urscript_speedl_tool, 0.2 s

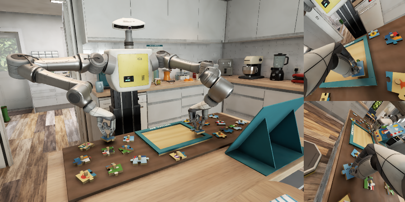R -223 357 806, 0 100 0, 98 0 18, 0, tips 17 39 134, 17 63 136, 7 47 74, -11 44 65. L 219 340 830, 0 100 2, 75 1 -67, 0, tips 17 -41 135, 17 -65 135, 7 -48 73, -11 -45 64. Base. Camera 412, -1 24 97, 100 3 0

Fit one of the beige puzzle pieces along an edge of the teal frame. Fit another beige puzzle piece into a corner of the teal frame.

speedl(in_tool([0.001, 0.002, -0.001, 0.00, 0.00, 0.00]), a=5) # right
rq_move(254) # right
set_thumb([0.000, 0.000, 0.000]) # right
set_index([0.000, 0.000, 0.000]) # right
set_middle([0.000, 0.000, 0.000]) # right
set_ring([0.000, 0.000, 0.000]) # right
speedl(in_tool([-0.001, -0.001, 0.035, 0.02, -0.01, 0.05]), a=5) # left
rq_move(255) # left
set_thumb([0.000, 0.000, 0.000]) # left
set_index([0.000, 0.000, 0.000]) # left
set_middle([0.000, 0.000, 0.000]) # left
set_ring([0.000, 0.000, 0.000]) # left
set_base([0.000, 0.000, 0.00])
